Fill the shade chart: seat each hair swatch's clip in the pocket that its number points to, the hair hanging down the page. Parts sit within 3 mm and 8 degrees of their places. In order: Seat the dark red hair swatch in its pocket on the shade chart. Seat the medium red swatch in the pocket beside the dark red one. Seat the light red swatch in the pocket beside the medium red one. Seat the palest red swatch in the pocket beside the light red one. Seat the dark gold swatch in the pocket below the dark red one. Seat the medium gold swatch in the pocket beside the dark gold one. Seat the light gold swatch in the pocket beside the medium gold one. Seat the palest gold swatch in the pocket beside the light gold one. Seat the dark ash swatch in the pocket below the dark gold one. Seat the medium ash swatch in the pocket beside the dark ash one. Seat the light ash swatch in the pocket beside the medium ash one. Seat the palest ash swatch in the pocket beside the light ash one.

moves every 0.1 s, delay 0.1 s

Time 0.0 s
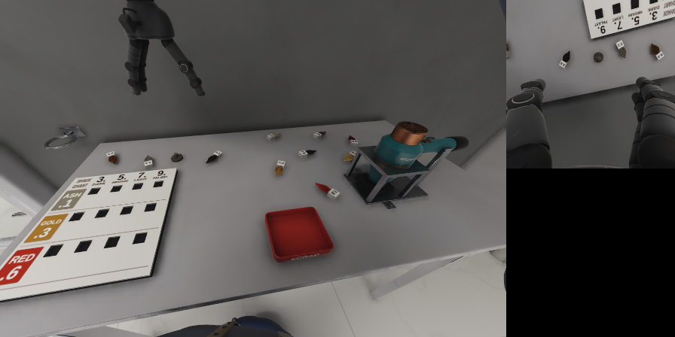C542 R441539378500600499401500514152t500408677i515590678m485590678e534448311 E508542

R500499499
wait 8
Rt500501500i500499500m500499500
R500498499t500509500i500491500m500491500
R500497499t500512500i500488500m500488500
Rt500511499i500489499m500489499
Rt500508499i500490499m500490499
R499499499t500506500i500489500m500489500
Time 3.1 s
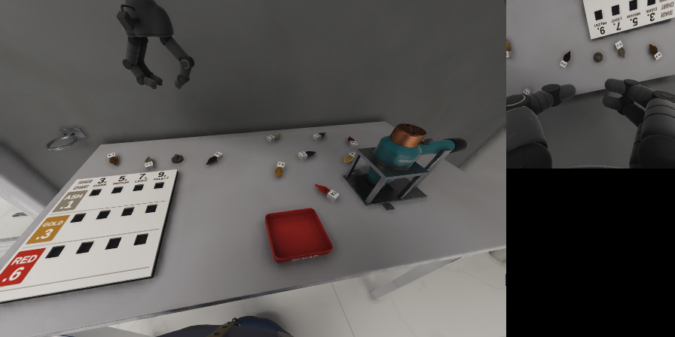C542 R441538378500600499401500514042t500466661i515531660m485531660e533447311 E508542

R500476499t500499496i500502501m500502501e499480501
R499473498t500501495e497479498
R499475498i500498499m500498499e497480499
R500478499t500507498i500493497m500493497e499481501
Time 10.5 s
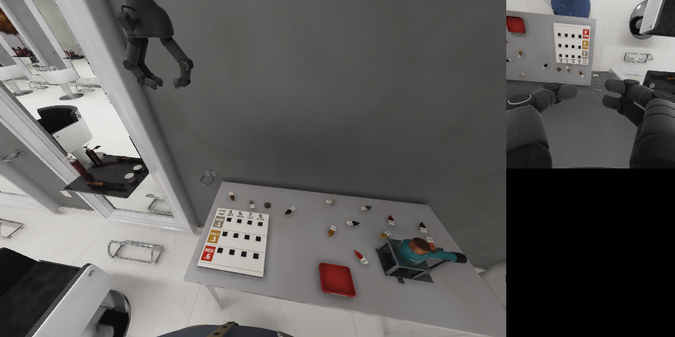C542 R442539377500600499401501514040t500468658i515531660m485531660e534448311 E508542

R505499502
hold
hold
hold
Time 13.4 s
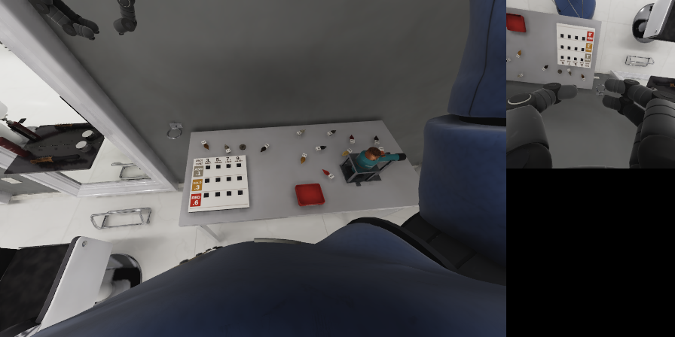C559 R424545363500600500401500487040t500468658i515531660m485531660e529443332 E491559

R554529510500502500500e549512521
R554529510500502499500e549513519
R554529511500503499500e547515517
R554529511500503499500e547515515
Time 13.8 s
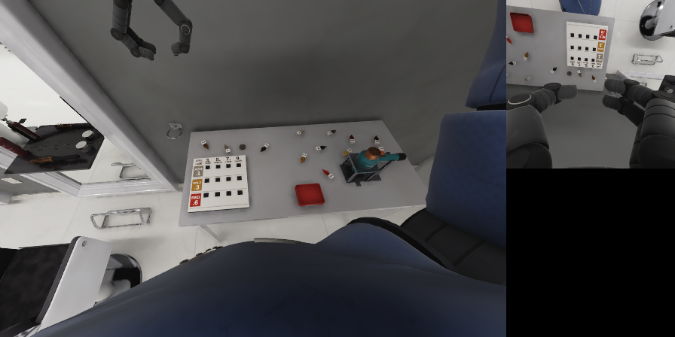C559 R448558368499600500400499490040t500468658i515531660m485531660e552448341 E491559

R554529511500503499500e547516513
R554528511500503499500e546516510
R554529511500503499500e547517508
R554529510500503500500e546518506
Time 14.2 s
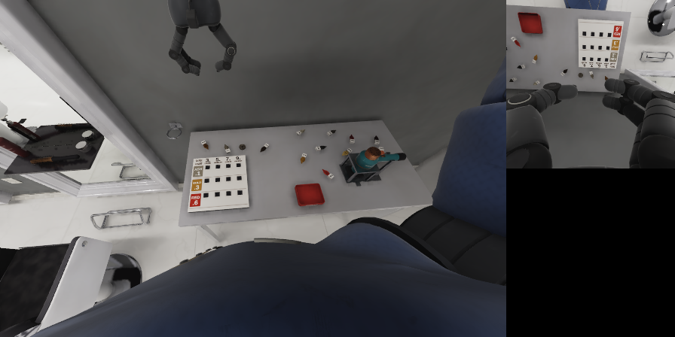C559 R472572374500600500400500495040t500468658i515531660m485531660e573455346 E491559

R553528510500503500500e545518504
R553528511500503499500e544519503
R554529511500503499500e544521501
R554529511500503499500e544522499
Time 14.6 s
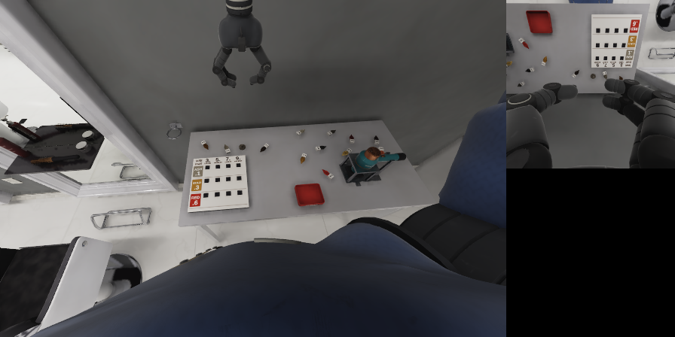C559 R496585379499600499400499500040t500468658i515531660m485531660e594462348 E491559

R554529511501503499500e544522498
R554528511501503499500e543522496
R553528511500503499500e542523494
R553529510500503499500e541525493
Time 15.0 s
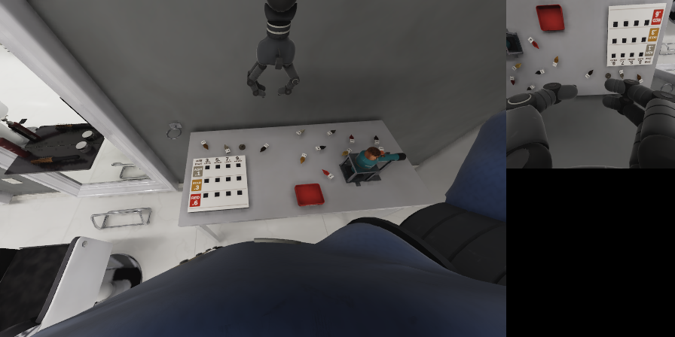C559 R520598384499600499400499504040t500468658i515531660m485531660e613472346 E491559

R554529511501503499500e541525491
R554528511501503499500e541524489
R554529511501503499500e539525488
R554528511501503499500e537526487
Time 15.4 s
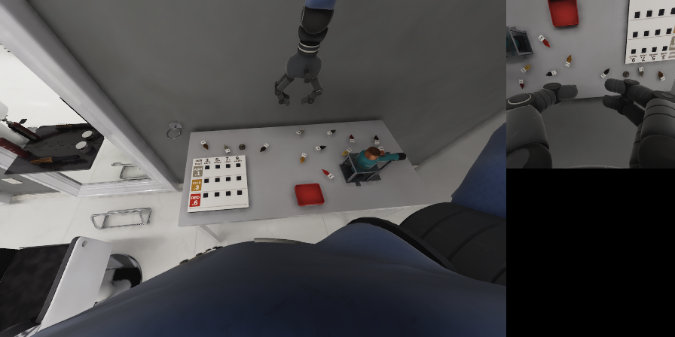C559 R545612389499600499400499508040t500468658i515531660m485531660e631482342 E491559

R554528511501503499500e535526486
R553528511501503499500e536531486
R551528511500503499500e542548487
R552528511500503499500e541554486
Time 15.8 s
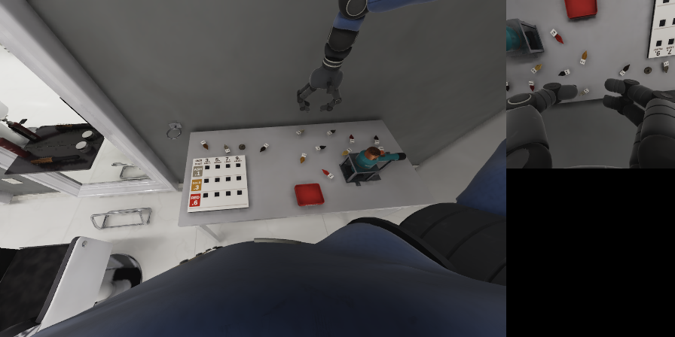C559 R568625394499600499401499513040t500468658i515531660m485531660e646494335 E491559

R554528512501503499500e534542483
R554528512501503499500e527529482
R553527511501503499500e522523483
R554528511501503499500e519521484
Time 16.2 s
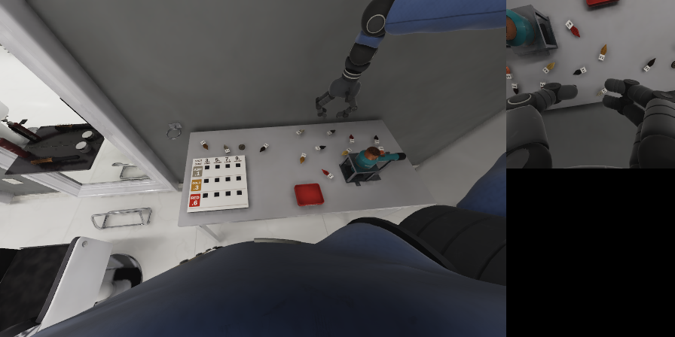C559 R592639399499600499401499517040t500468658i515531660m485531660e661512328 E491559

R554528511501503499500e516520486
R554529512501503499500e514520488
R554528512501503499500e512519490
R555528512501503499500e509517493
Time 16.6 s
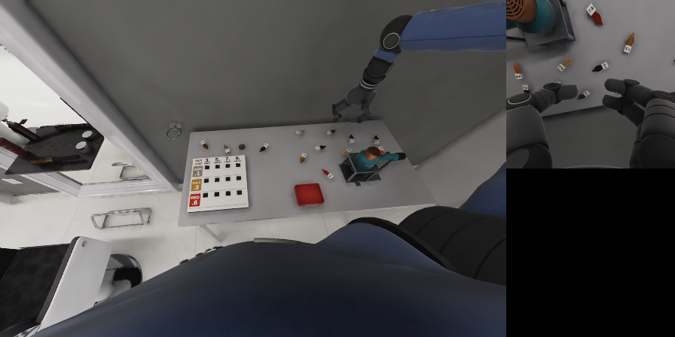C559 R616652405499600499402500521040t500468658i515531660m485531660e668520322 E491559

R554528512501503499500e507516495
R553528512501503499500e505516497
R554527512501503499500e502516501
R554528512501503499500e500516504
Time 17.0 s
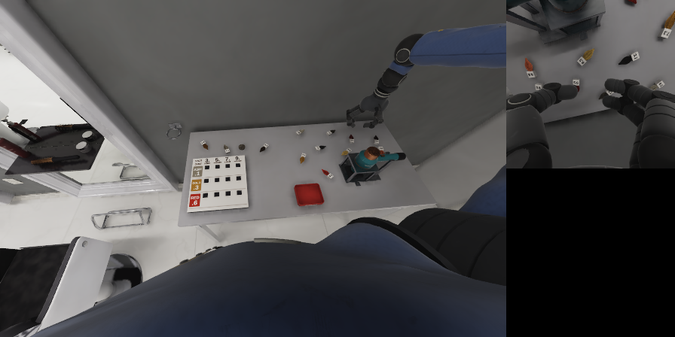C559 R640665410500600499403500526040t500468658i515531660m485531660e672527319 E491559

R553527513502503500500e498516507
R554528513502503499500e495516511
R554528513501502499500e492518515
R552528512501502499500e489521519
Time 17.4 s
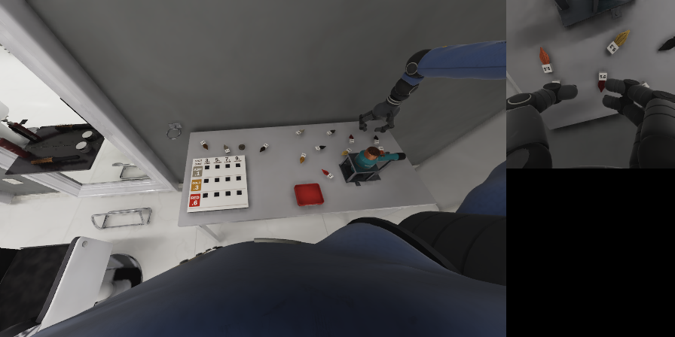C559 R665679415499600499405500530040t500468658i515531660m485531660e671534321 E491559

R551529512e486523522
R544530511e485524523
R534531509
R519526505
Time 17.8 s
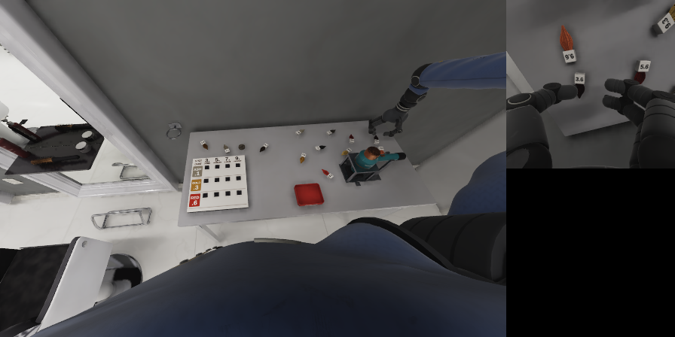C559 R686693419499600499405500531040t500468658i515531660m485531660e666542328 E491559

R506520502e493528509
R499510501
hold
hold
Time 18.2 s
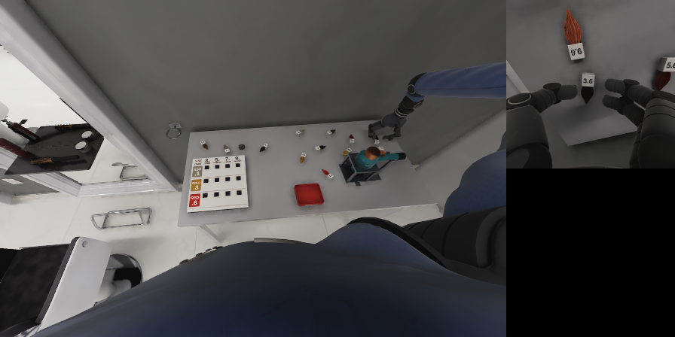C559 R690701420500600500405500531040t500468658i515531660m485531660e664550331 E491559

hold
hold
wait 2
R498497499
hold
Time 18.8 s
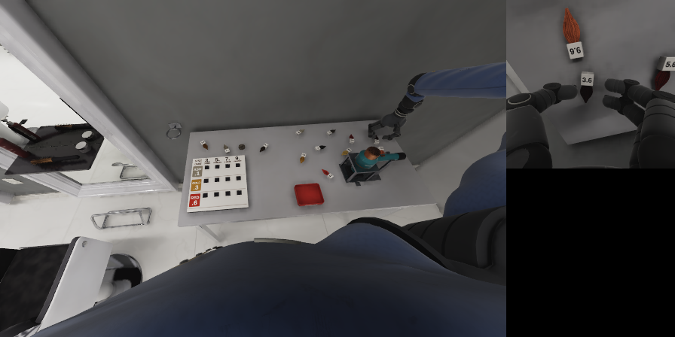C559 R690701421500600500405500531040t500468658i515531660m485531660e664550331 E491559

hold
hold
R500503495500501500500e498513503
R502509492e500520500
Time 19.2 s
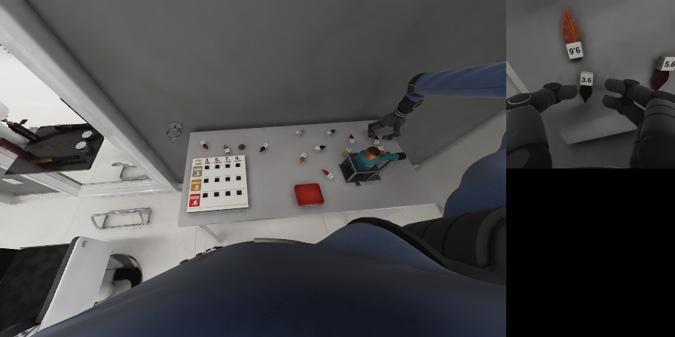C559 R690701421500600500405500531040t500468658i515531660m485531660e664550331 E491559

R502513492500501501500e499524499
R500513495e497523503
R499511497e495521504
R499506499
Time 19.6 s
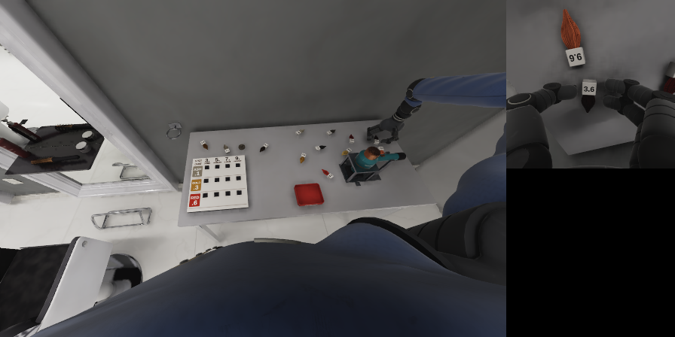C559 R691707419499600500405499533040t500468658i515531660m485531660e666557329 E491559

R499502498
hold
hold
R499497499
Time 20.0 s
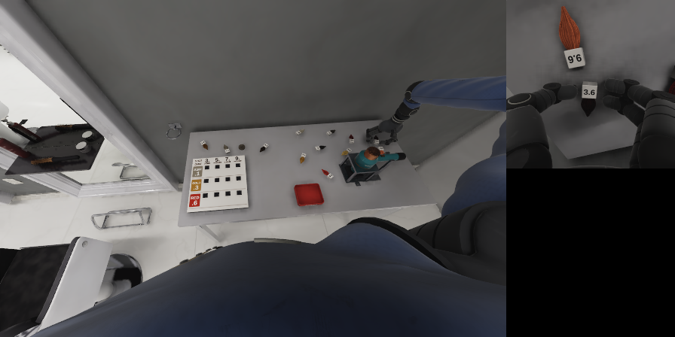C559 R691709418499600500405499533040t500468658i515531660m485531660e666560329 E491559

Rt500504500i500496500m500496500
Rt500505500i500495500m500495500
Ri500495500m500495500
Rt500503500i500495500m500495500
Ri500495500m500495500
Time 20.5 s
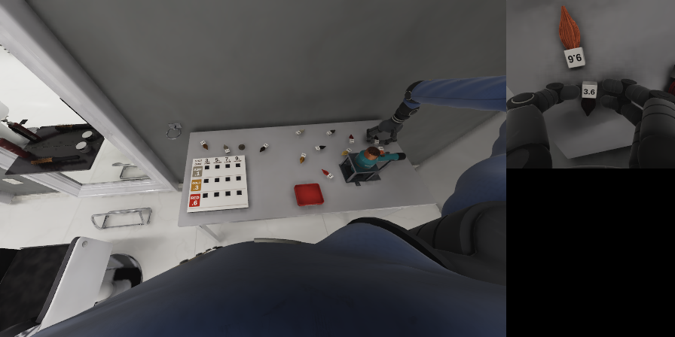C559 R691709418499600500405499533032t500472658i515527660m485527660e666560329 E491559

Rt500502500i500495500m500495500
Rt500503500i500495500m500495500
Rt500504500i500495500m500495500
Rt500504500i500495500m500495500
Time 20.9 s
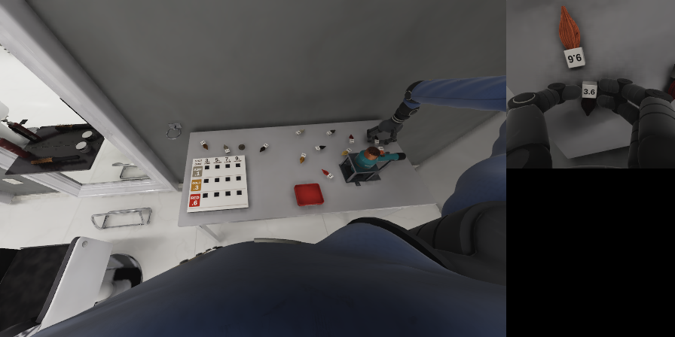C559 R691709418499600500405499533024t500475659i515521660m485521660e666560329 E491559

Rt500499500i500499500m500499500
Rt500501499i500499499m500499499
Rt500502498i500498498m500498498
hold
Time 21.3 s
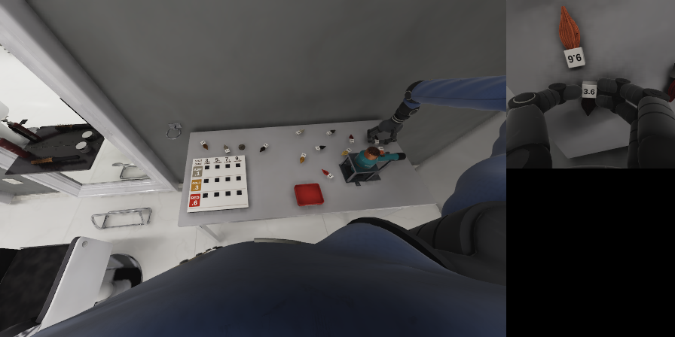C559 R691709418499600500405499533021t500476659i515519660m485519660e666560329 E491559

Rt500504499i500497499m500497499
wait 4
R499498498
hold
hold
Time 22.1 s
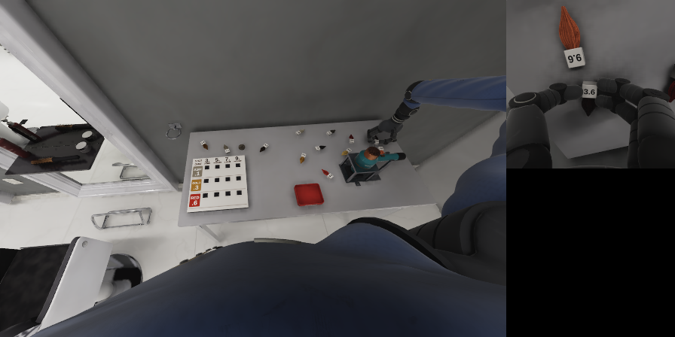C559 R691709418499600500405499533019t500476659i515519660m485518660e666560329 E491559

R499487498e500505500
R496475497e505499494
R486462494500498500500e509487488
R472454491500495499500
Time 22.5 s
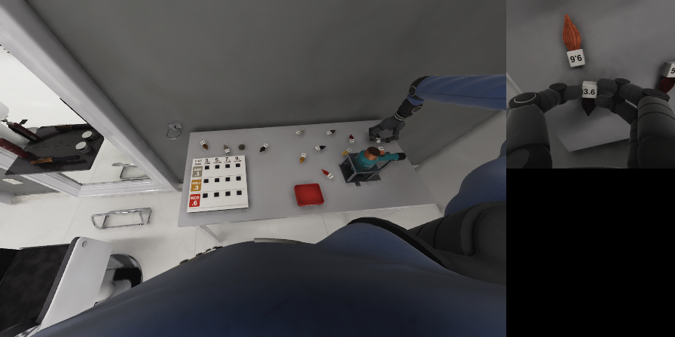C559 R689702418499600500405499532019t500476659i515518660m485518660e668558325 E491559

R457459486500490499500
R445471483499485500500
R439483481499480501500
R436490480499476501500e502493497
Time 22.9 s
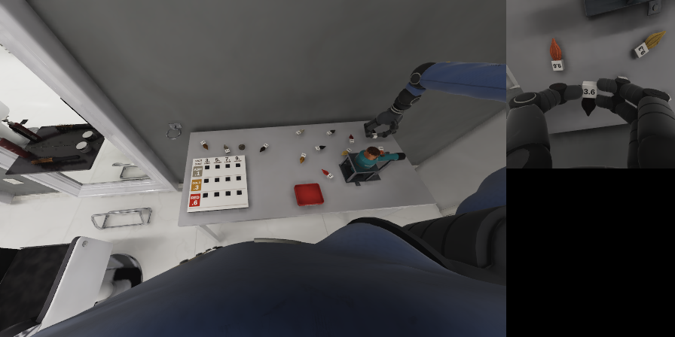C559 R670687413501600501401500515019t500476659i515518660m485518660e675550316 E491559

R436494478499473500500e500494501
R435496478499472500500e498495505
R435498476499471500500e496500507
R436497477499471501500e496507507
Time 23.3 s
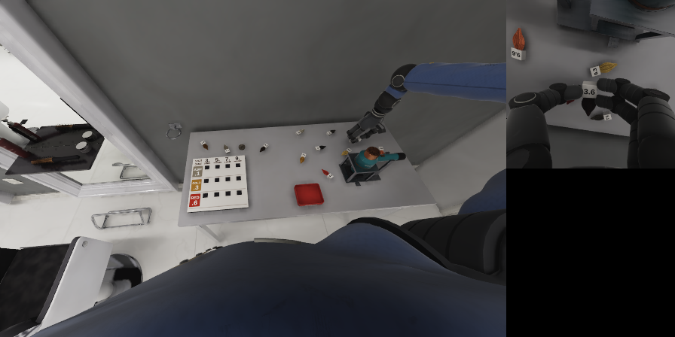C559 R642685404501600501403501474019t500476659i515518660m485518660e676547314 E491559

R436498476499471501500
R436499476499471500500
R437499476499472500500
R436499476500471501500e486498521
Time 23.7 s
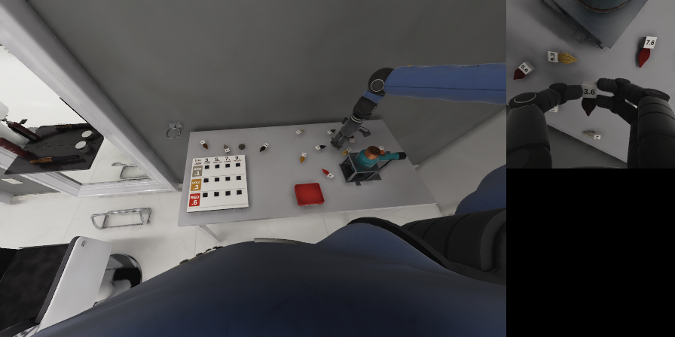C559 R615684394501600501424501435019t500476659i515518660m485518660e674547318 E491559

R436499476500471501500e483498524
R436500475500471501500e479500528
R438500475499472500500e476502531
R437499476499472500500e473500532
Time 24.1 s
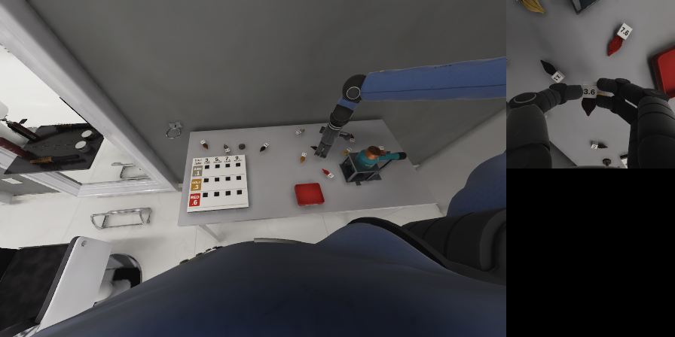C559 R584685383501600501464501407019t500476659i515518660m485518660e664547333 E491559

R437500476500472500500e469501534
R437500476500471501500e465502536
R438499477500472501500e462502536
R437499476500472500500e456503538
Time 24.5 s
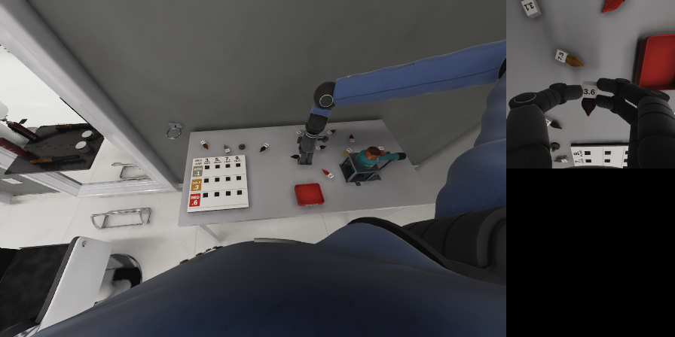C559 R561685374500600501501501400019t500476659i515518660m485518660e652547345 E491559

R436501475500471500500e451504538
R436500476499471500500
R437500476499471500500
R438500477500472501500e445505530
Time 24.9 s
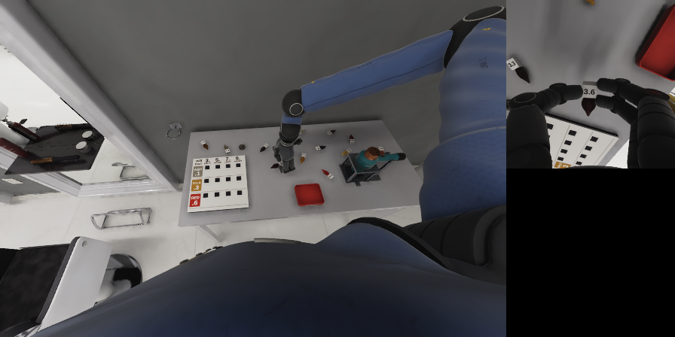C559 R533686364501600501543500410019t500476659i515518660m485518660e630548363 E491559

R437500477500472501500
R438500476500472500500
R437501476500471500500e434505523
R437502477500472501500
